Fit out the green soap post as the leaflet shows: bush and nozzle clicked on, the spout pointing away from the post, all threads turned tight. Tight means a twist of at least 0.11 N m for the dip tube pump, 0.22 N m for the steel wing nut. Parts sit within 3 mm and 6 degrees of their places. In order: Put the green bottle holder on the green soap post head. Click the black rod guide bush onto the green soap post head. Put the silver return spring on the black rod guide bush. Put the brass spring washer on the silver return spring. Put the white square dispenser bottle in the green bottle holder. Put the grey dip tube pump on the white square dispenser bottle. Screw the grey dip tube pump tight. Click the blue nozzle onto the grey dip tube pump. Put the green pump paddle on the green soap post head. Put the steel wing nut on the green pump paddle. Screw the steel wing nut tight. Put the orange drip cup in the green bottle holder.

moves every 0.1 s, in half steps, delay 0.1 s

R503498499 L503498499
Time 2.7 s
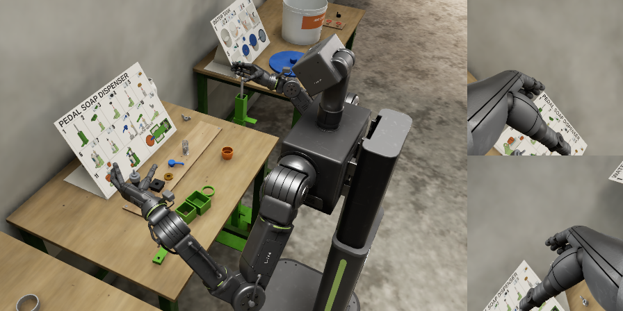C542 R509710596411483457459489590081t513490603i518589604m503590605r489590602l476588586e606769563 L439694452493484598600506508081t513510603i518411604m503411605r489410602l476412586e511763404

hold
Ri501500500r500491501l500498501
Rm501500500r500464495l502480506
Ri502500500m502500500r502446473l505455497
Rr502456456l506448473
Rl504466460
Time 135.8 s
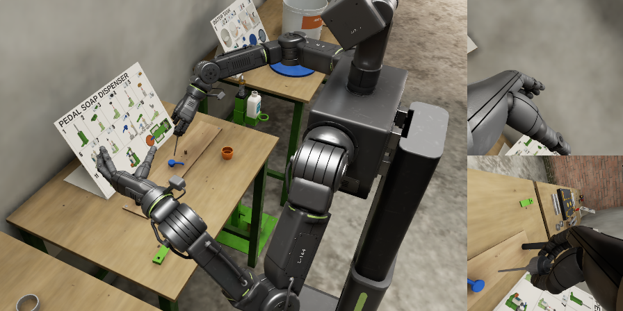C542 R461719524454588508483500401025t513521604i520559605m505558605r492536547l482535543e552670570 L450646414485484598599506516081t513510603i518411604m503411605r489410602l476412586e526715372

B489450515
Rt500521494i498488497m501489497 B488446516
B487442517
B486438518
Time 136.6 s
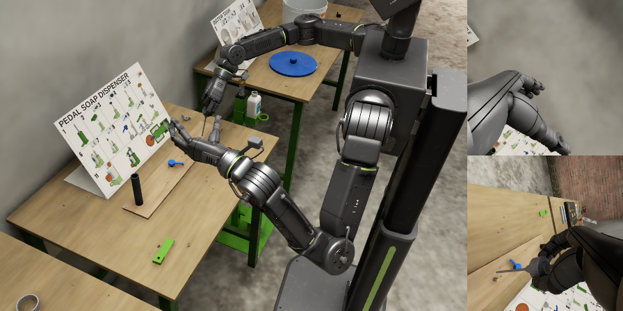C542 R484719552453588503493500400026t510520604i519558605m506558606r492536547l482535543e569670606 L483646441476484596597506525081t513510603i518411604m503411605r489410602l476412586e563715407

B484427521
B484427521
B484428521
B485429521
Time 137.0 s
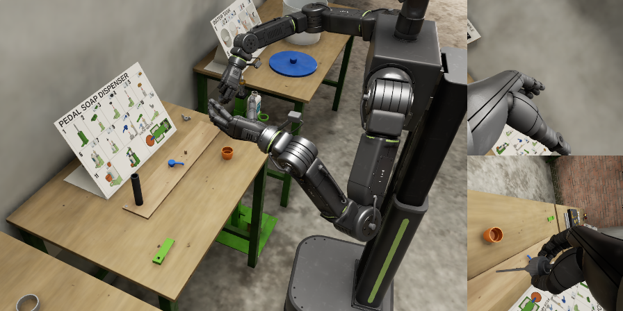C542 R495719569453588501498500400026t511520604i520558605m506558606r492536547l482535543e579670630 L501646458471484594595506531081t513510603i518411604m503411605r489410602l476412586e585715432

B485430520
B485432520
B485435519
B486438518
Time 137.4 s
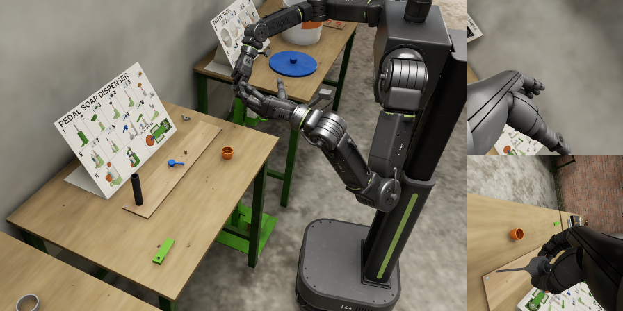C542 R508719590453588498505500400026t512520604i520558605m506558606r492536547l482535543e586670654 L521646480464484592593506537081t513510603i518411604m503411605r489410602l476412586e604715456

B487441517
Rt504522493 B488445516
B489450514
B490456513
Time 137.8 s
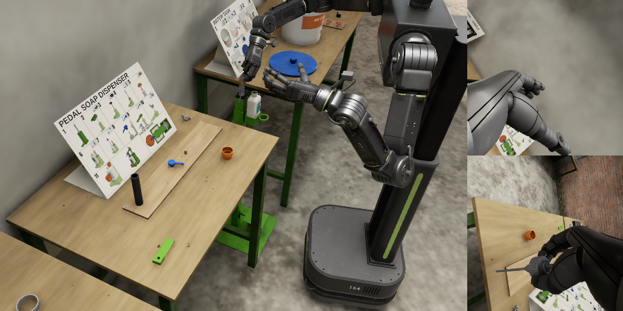C542 R517719607453588495510500401026t512520604i520558605m506558606r492536547l482535543e592670675 L536646498459484590591506542081t513510603i518411604m503411605r489410602l476412586e620715478

B491461511
B493466510
B494472508
B495479506
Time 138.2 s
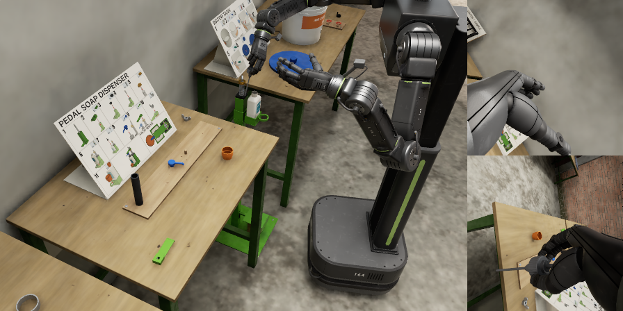C542 R522719619454588494514500401026t513520604i520558605m506558606r492536547l482535543e594670689 L545646510456484589589506545081t513510603i518411604m503411605r489410602l476412586e630715493

B496485504
B498491503
hold
hold
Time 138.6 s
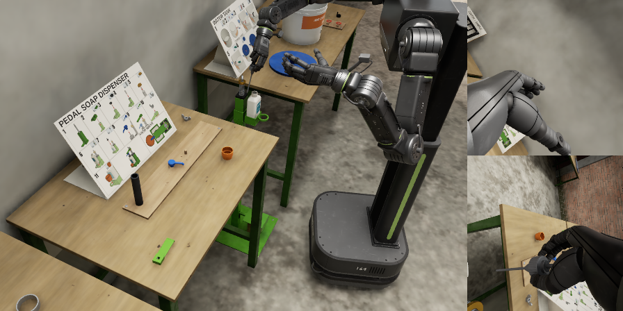C542 R524719624454588493515500401026t513520604i520558605m506558606r492536547l482535543e596670695 L548646515455484588588506546081t513510603i518411604m503411605r489410602l476412586e634715499

hold
hold
hold
hold
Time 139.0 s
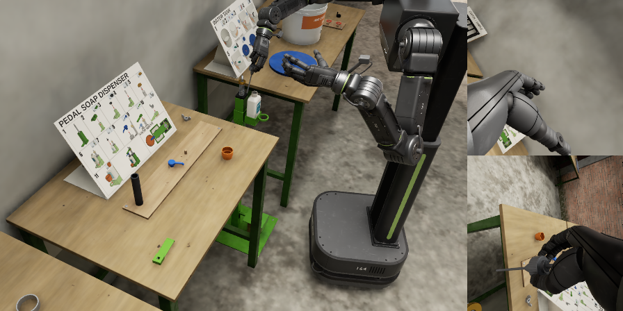C542 R524719623454588493515500401026t513520604i520558605m506558606r492536547l482535543e596670695 L548646514455484588588506546081t513510603i518411604m503411605r489410602l476412586e634715499

hold
hold
hold
R503498506501496498500
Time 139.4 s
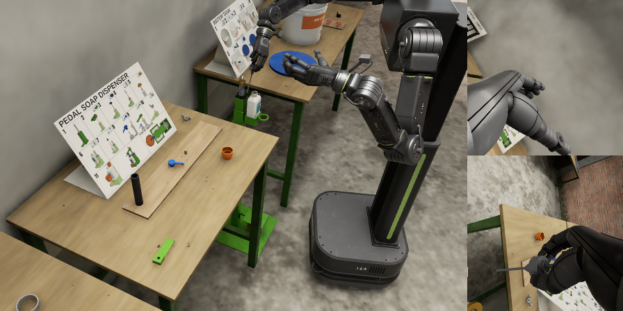C542 R524719623454588493515500401026t513520604i520558605m506558606r492536547l482535543e596670695 L548646515455484588588506546081t513510603i518411604m503411605r489410602l476412586e634715500

R506498515503490495500
R509498525504482489500
R511498534506474485500
R512498541505468482500
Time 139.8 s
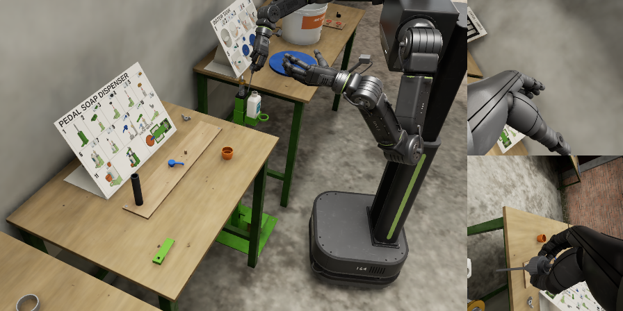C542 R524719624455589492518501402026t513520604i520558605m506558606r492536547l482535543e595670695 L548646515455484588588506546081t513510603i518411604m503411605r489410602l476412586e634715499

R513498542506466481500
R511502538505468482500
R510508531506474485500
R508518523503484490500
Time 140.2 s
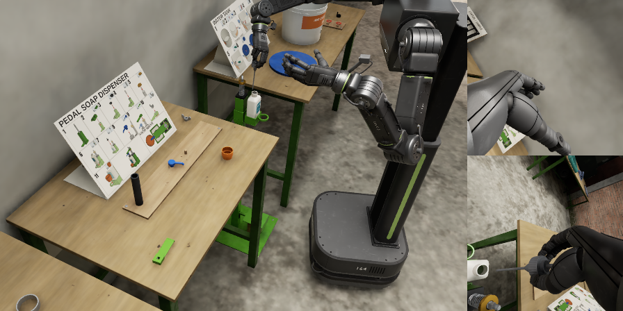C542 R526719631467594488537501407026t513520604i520558605m506558606r492536547l482535543e594670693 L548646515455484588588506546081t513510603i518411604m503411605r489410602l476412586e634715500

R507524513
R503520506501496498500
hold
hold
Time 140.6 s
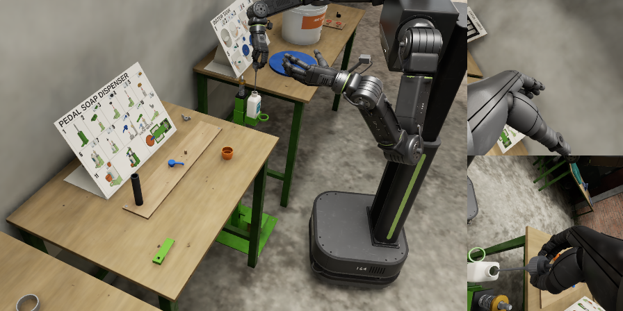C542 R527723634472595487544500410026t513520604i520558605m506558606r492536547l482535543e593671691 L548646515455484588588506546081t513510603i518411604m503411605r489410602l476412586e634715499

hold
hold
R504510500501502498500
R504522500
R503536499503500499500
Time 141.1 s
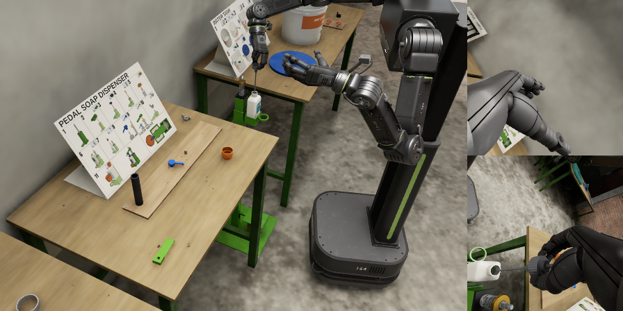C542 R527724634473595487544501410026t513520604i520558605m506558606r492536547l482535543e593671690 L548646515455484588588506546081t513510603i518411604m503411605r489410602l476412586e634715500

R503546499503500499500
R503564499e496524479
R503578502e497528477
R503590502
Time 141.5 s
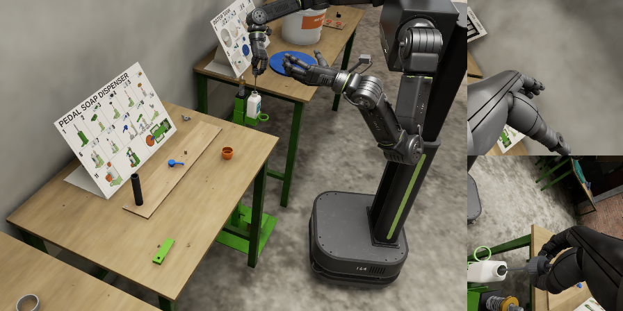C542 R527730634473596488544501410026t513520604i520558605m506558606r492536547l482535543e592675688 L548646515455484588588506546081t513510603i518411604m503411605r489410602l476412586e634715500

R502590501
R504580500
R504562500t501522493
R503538502
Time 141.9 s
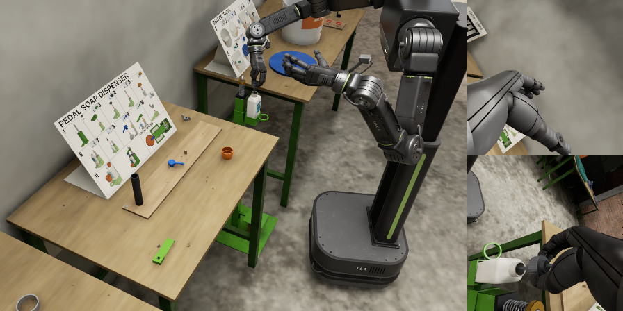C542 R527746634474596488544501410026t513520604i520558605m506558606r492536547l482535543e592681683 L548646515455484588588506546081t513510603i518411604m503411605r489410602l476412586e634715499

R503518502
hold
hold
Rm499488495
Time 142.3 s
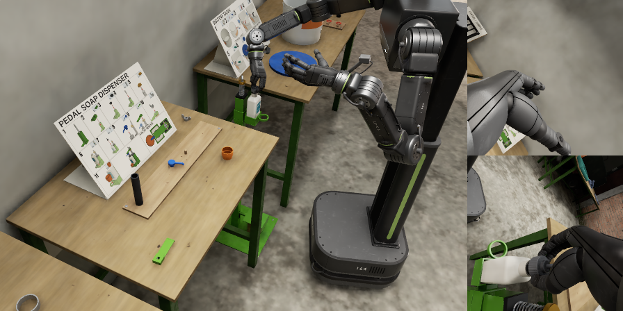C542 R528750634474596489544501410026t512520604i520558605m506558606r492536547l482535543e592683681 L548646515455484588588506546081t513510603i518411604m503411605r489410602l476412586e634715499

hold
R502502501
R502508501498500499500
R502514501
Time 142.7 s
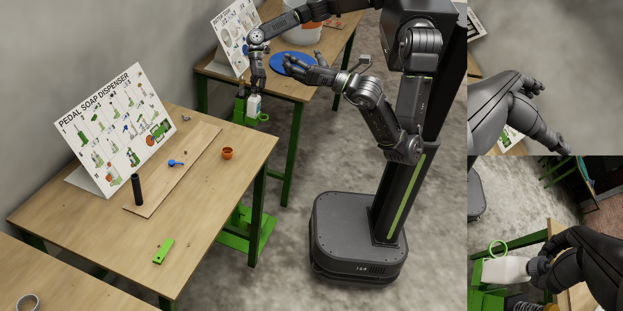C542 R527751634474596489544501410025t512520604i520558605m505558605r492536547l482535543e592683681 L548646515455484588588506546081t513510603i518411604m503411605r489410602l476412586e634715500

R502514501
R502512501
R502510501
R502508501
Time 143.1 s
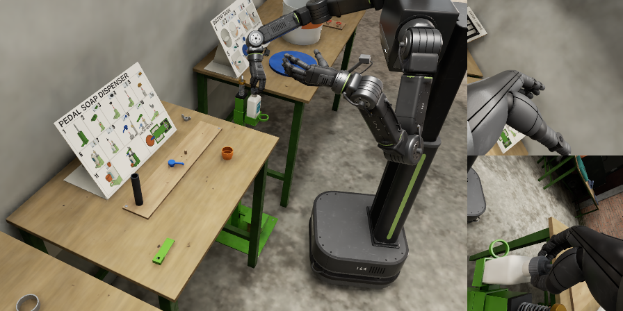C542 R527753633474596488544500410025t512520604i520558605m505558605r492536547l482535543e592685680 L548646515455484588588506546081t513510603i518411604m503411605r489410602l476412586e634715500

hold
hold
hold
hold
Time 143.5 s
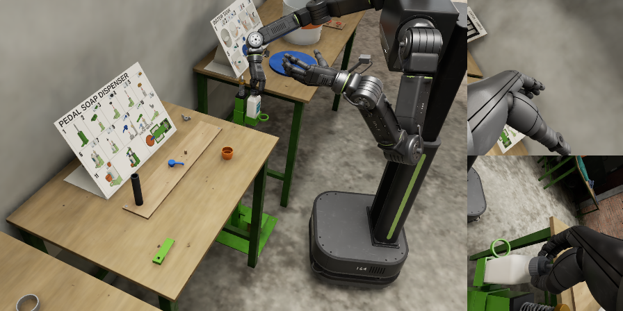C542 R527754634474596488544500410025t512520604i520558605m505558605r492536547l482535543e592685679 L548646515455484588588506546081t513510603i518411604m503411605r489410602l476412586e634715500

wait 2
R503504502
R502508501
Rt504522493m499489496
hold
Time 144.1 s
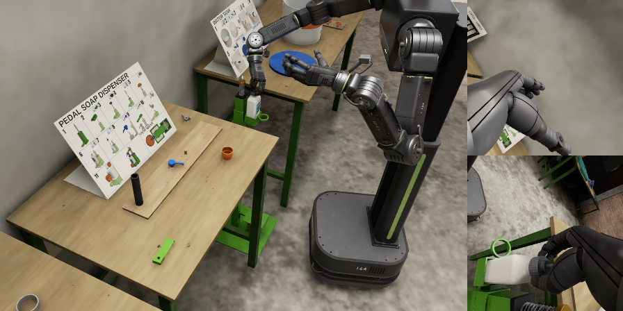C542 R527755634474596488543500410025t512520604i520558605m505558605r492536547l482535543e592686679 L548646515455484588588506546081t513510603i518411604m503411605r489410602l476412586e634715500

R503502502
hold
hold
R502502501500516500500
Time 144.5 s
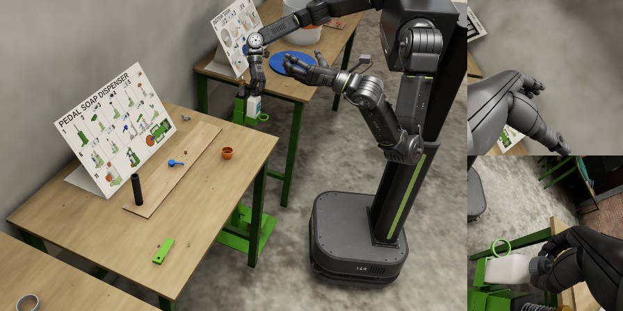C542 R527755633474596488544500410025t513520604i520558605m504558605r492536547l482535543e592686678 L548646515455484588588506546081t513510603i518411604m503411605r489410602l476412586e634715500

R503502499500534500500
R503502499500558500500e526496551
R504502500500576500500
R504502500500588500500t501522493
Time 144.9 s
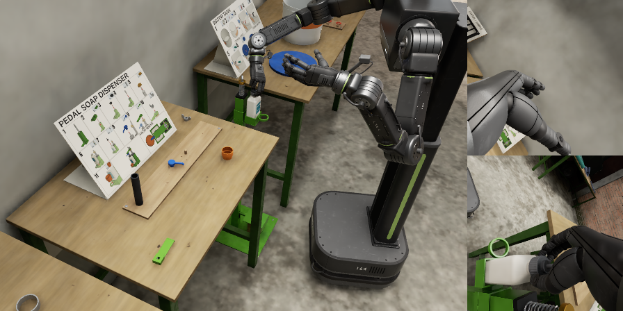C542 R527755633473596491534501406025t513520604i520558605m504558605r492536547l482535543e594686682 L548646514455484588588506546081t513510603i518411604m503411605r489410602l476412586e634715500

R503502499499592502500
R504504497499592502500
R505504496497592501500e511488522
R506502494496592503500
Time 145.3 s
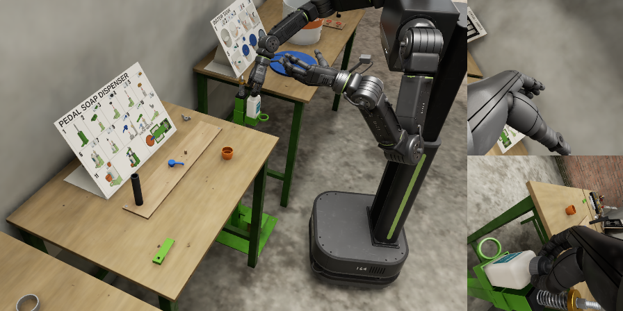C542 R527755634473596508480503402025t512520604i520558605m504558605r492536547l482535543e597682691 L548646515455484588588506546081t513510603i518411604m503411605r489410602l476412586e634715500

R503502495496594503500
R498502499498608503500
R496502500500626504500
R495502502500634504500e504574431
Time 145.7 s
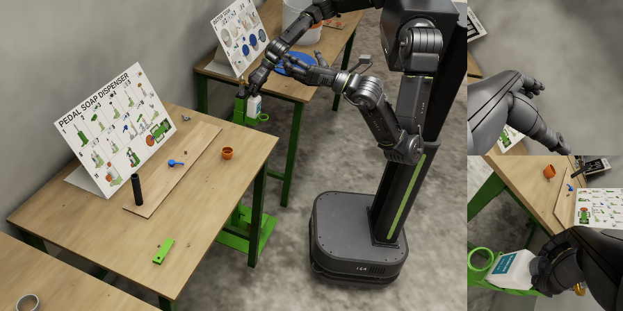C542 R528755633481596520434502425025t511520604i519558605m504558605r492536547l482535543e601686691 L548646515455484588588506546081t513510603i518411604m503411605r489410602l476412586e634715500

R495500502500630504500e486554422
R496500503502600505500
R499500502503560504500
hold
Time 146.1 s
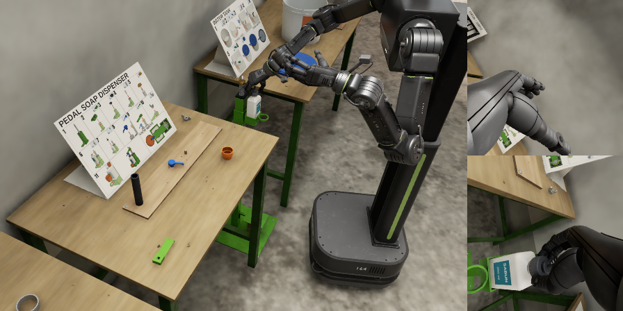C542 R527755633497596528401501484025t511520604i520558605m504558605r492536547l482535543e600696681 L548646514455484588588506546081t513510603i518411604m503411605r489410602l476412586e633715499

hold
hold
R503502502
Rt502516496i499492498m500492498
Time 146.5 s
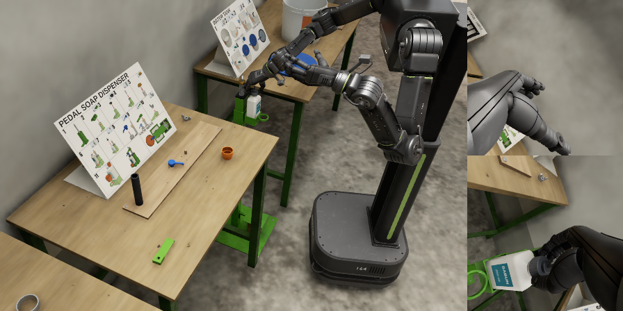C542 R527755633499596529400501496025t512520604i520558605m504558605r492536547l482535543e599697678 L548646515455484588588506546081t513510603i518411604m503411605r489410602l476412586e633715499

R503502502500498500500t501505499i500498499m500498499
Rt500499500i500501500m500501500
R503502504500496500500t500499500i500501500m500501500
R503500504500490500500t500499500i500502500m500502500
R503500502500472500500t500498500i500502500m500502500
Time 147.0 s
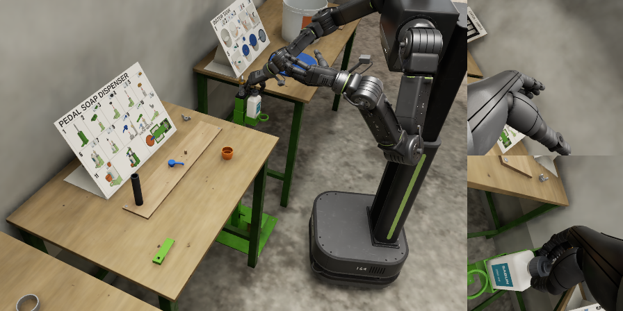C542 R527755633499596529400501495029t512518604i520559605m504559605r492536547l482535543e600697678 L548646514455484588588506546081t513510603i518411604m503411605r489410602l476412586e634715499

R503498502500448500500t500494500i500507501m500506500r500500501l500500501
R505498503498410499500t501494500l500499503e511460563
R507498504498382499500t501497500i500503500m501504500r500498505
R509498505498376499500r500499503l501499504
